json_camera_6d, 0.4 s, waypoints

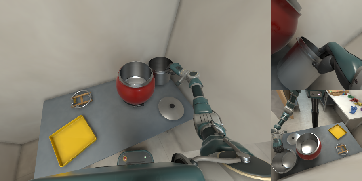R 268 -161 836, -22 3 98, -52 -85 -9, 1, tips 16 38 122, 21 55 124, 4 52 124, -11 57 121, -27 63 109. Base. Head -4 56. Camera 816, 0 -56 -83
{"arm": {"position": [0.268, -0.161, 0.836], "rotation": [-0.826, 0.528, -0.198, -0.520, -0.849, -0.094], "gripper": 0.001, "thumb": [0.016, 0.038, 0.122], "index": [0.021, 0.055, 0.124], "middle": [0.004, 0.052, 0.124], "ring": [-0.011, 0.057, 0.121], "little": [-0.027, 0.063, 0.109]}, "base": [0.000, 0.000, 0.000], "head": [-0.070, 0.976]}

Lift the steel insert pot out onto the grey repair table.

{"arm": {"position": [0.270, -0.155, 0.844], "rotation": [-0.832, 0.518, -0.197, -0.489, -0.854, -0.178], "gripper": 0.000, "thumb": [0.018, 0.076, 0.101], "index": [0.019, 0.032, 0.113], "middle": [0.004, 0.046, 0.120], "ring": [-0.011, 0.046, 0.116], "little": [-0.027, 0.061, 0.109]}, "base": [0.000, 0.000, 0.000], "head": [-0.070, 0.976]}
